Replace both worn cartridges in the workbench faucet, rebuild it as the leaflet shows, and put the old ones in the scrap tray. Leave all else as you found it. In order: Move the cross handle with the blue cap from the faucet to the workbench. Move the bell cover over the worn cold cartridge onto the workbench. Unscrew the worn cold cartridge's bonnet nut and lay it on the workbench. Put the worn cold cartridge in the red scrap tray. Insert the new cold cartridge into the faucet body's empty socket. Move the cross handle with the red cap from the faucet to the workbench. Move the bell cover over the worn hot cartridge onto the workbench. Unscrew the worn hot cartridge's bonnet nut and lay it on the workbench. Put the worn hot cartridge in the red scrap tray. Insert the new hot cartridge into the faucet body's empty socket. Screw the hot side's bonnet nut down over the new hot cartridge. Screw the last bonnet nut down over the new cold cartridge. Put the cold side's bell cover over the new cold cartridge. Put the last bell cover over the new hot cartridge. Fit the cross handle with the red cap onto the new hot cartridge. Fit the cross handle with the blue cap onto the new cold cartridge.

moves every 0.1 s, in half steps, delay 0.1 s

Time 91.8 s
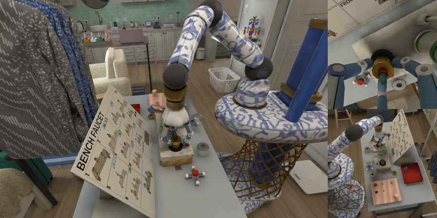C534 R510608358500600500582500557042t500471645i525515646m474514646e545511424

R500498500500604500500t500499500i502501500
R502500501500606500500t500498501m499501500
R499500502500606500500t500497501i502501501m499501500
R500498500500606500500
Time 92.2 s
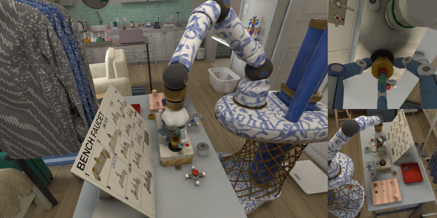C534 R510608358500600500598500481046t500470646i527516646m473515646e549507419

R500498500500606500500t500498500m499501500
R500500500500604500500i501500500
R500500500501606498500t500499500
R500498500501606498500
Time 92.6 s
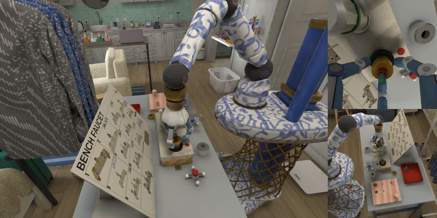C534 R510608358500600499554500416049t500467646i528516646m472516646e554503414

R500498500500606500500
R502500501502606501500
R502500501500604500500
R500500500500606500500
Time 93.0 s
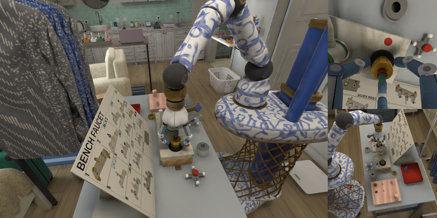C534 R510608358500600500477500403049t500467646i528516646m472516646e558501409

R499498502500606500500
R500500500500604500500
R500500500500604500500
R500500500501606498500
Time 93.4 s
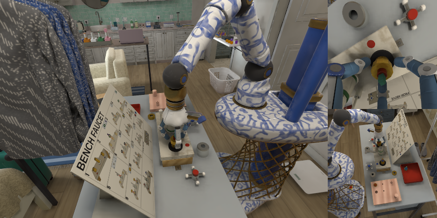C534 R510608358500600500414500449049t500467646i528516646m472516646e561500404

R500498500501606498500
R499500502502606501500
R500500500502606501500
R502500501500604500500
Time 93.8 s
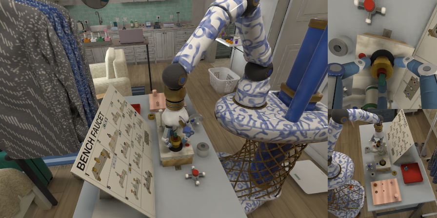C534 R510608358500600500401500517049t500467646i528516646m472516646e564500400

R502500501500606500500
R500498500500606500500
R500498500500606500500
R499500502502604501500
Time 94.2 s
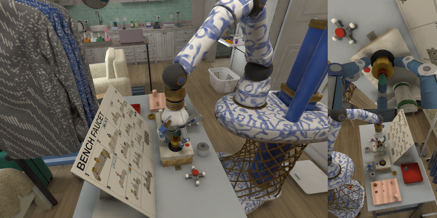C534 R510608358500600500444501583049t500467646i528516646m472516646e567500395

R500500500502604501500
R500500500500606500500
R502500501500606500500
R500500500501606498500
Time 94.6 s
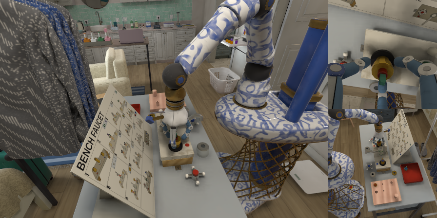C534 R510608358500600500531500595049t500467646i528516646m472516646e570500391

R500500500501602498500
R500500500502590501500
R502502501502578501500e525514461
R500502503501568498500t500502500i498499500m502499500e542534427
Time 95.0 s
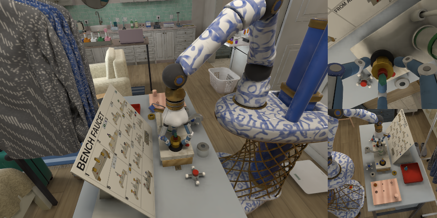C534 R510608358500600500586500551049t500467646i528516646m472516646e573502386

R498498499500544500500t500504500i496498500m506496500e538534432
R498496496499516502500t500504500m505497500
R499498502500504500500t500504500i496498500e506506487
Rt500504500i496498500m504498500
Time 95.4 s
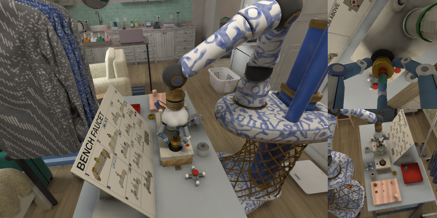C534 R510607358500600499597500526041t500471646i525515646m476514646e580507374

R500500500t500504500i496498500m500501500
Rt500501500i499499500m501500500
Rt500503499i494496498m506497498
Rt500506497i490494495m511493495
R500502503t500508497i489493495m512493495
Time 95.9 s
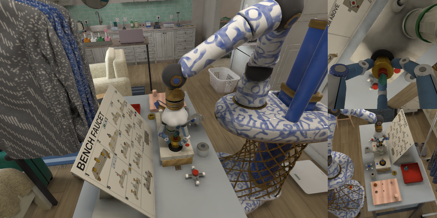C534 R510607358500600500597500526036t500474646i523513647m477513646e580507374

R499504502t500507497
Ri490495496
Rt500508497i488494495m512493495
Rt500509496i487493494m514492494
Rt500510496i485492493m515491493
R500502500500476500500e503504495
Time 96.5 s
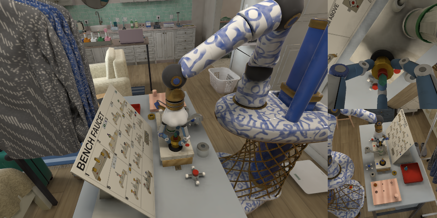C534 R510608358500600500597500526034t500475645i522513646m478512646e580507374

R500500500500432500500
R500500500500402500500i487491494m516492493e491490516
R500502503499392502500
R500500500499392502500
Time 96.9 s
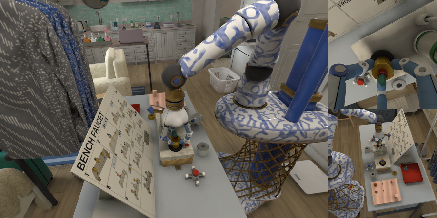C534 R510608358500600500569500572034t500475645i521513645m478512646e579507375

R500500500500394500500
R499500502500392500500
R500500500500392500500
R500500500498392499500
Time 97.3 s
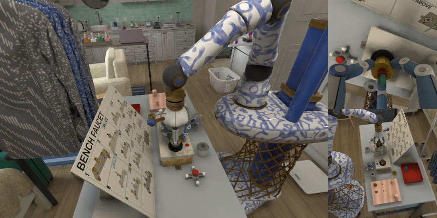C534 R510608358500600500495500600034t500475645i522513645m478512646e576504381

R500500500498392499500m516494493
R500500500497392500500
R500500500499392502500
R500500500500394500500
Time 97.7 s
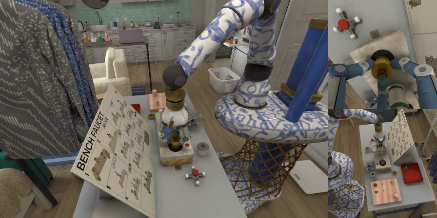C534 R510608358500600500423500564034t500475645i522513645m478512645e572501387

R500500500500392500500
R500500500498392499500
R500500500498392499500
R500500500500392500500
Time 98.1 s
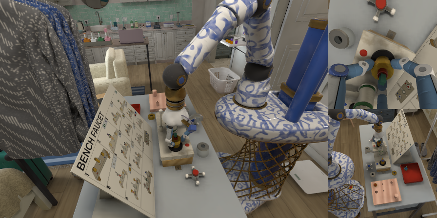C534 R510608358500600500401500488034t500475645i522513646m478512645e569500392

R500500500500392500500
R500500500500392500500
R500500500498392499500
R500500500498392499500
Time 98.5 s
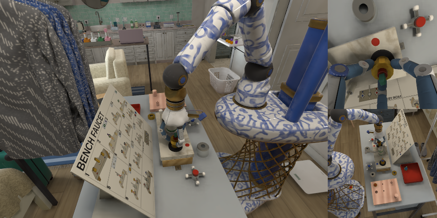C534 R510608358500600500442500419034t500475645i522512646m478512645e566500397

R500500500500392500500
R500500500500392500500
R500500500500392500500
R500500500500392500500
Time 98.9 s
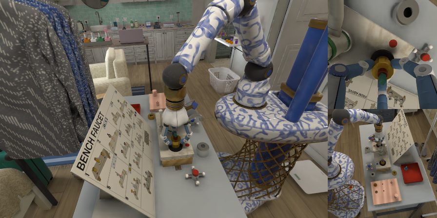C534 R510608358500600500520500402034t500475645i522512646m479512645e563500402

R500500500500394500500
R500500500500392500500e490504515
R500500500500392500500
R500500500500392500500
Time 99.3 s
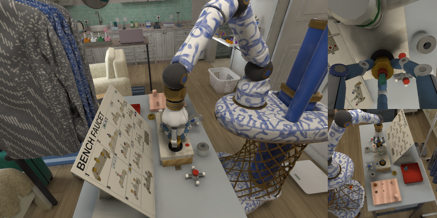C534 R510608358500600500585500448034t500475645i522512646m479512645e560501406

R500500500498392499500i485492494m514492494
R500500500498392499500
R500500500500392500500
R500500500500396500500
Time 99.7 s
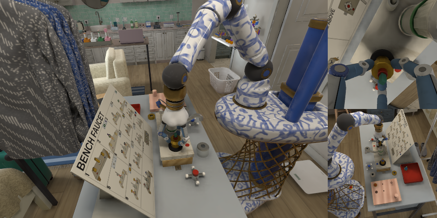C534 R510608358500600500599500517034t500475645i522513646m478512645e556503411

R500500500500404500500e475514532
R500500500500418500500e460528550
R500500500498452499500
R500500500498484499500
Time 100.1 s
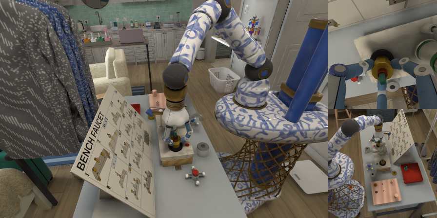C534 R510608358500600501563499578034t500475645i522513646m478512646e550506419

Rm516493493
Rt500506498i491494496m511496496
Rt500505499i494496498m508497498
R500500500499504502500t500501499i498499499m502499499e495504507
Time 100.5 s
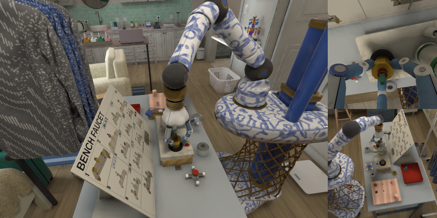C534 R510607358500600500557500582035t500475646i522513646m478512646e548508421

R500500500499506502500t500500499i500501500m499500500e493506510
R500500500500506500500t500499500i500501500m499500500e493506507
R500500500500506500500t500498500i501501500m498500500e492506504
R500498500500512500500t500498500i502501500m498501500
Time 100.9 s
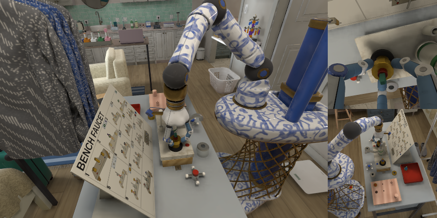C534 R510607358500600500560500580038t500473646i524514646m476513646e547508422

R500498500500526500500t500496500i503502500m496501500
R500498500500560500500t500498500m497501500
R500500500500590500500t500497500i503502500m497502500
R500500500500602500500t500498501
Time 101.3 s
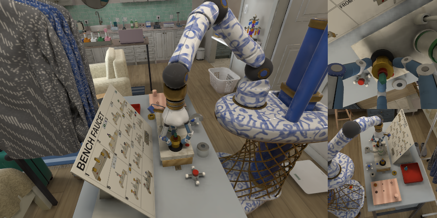C534 R510607358500600500583500555045t500470646i526516646m473514646e548507421

R500498500500604500500t500498501m499502500e526482470
R500498500500604500500i501500500
R500498500500604500500t500499500
R500500500500604500500
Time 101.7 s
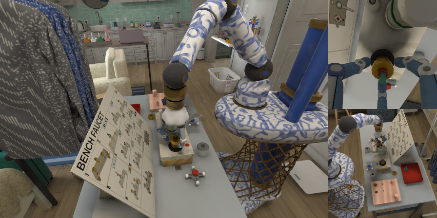C534 R510607358500600500598500479049t500468646i528516646m472516646e553504415

R502500501501604498500
R500500500500602500500
R500500500500604500500
R500500500501604498500
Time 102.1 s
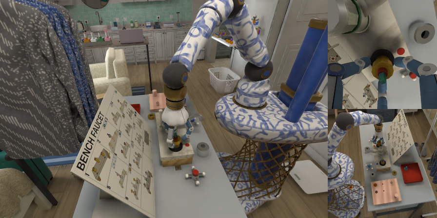C534 R510607358500600499555500416049t500467646i528516646m472516646e557502410

R500498500501604498500
R500500500502604501500
R500500503502604501500
R500500500500604500500
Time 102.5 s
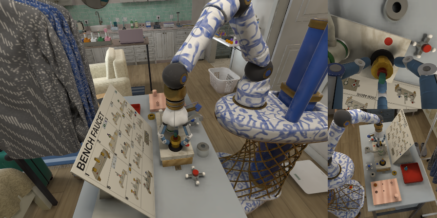C534 R510607358500600500478500403049t500467646i528516646m472516646e560501405

R500500500500604500500
R500500500500604500500
R500498500500602500500
R500498500500604500500
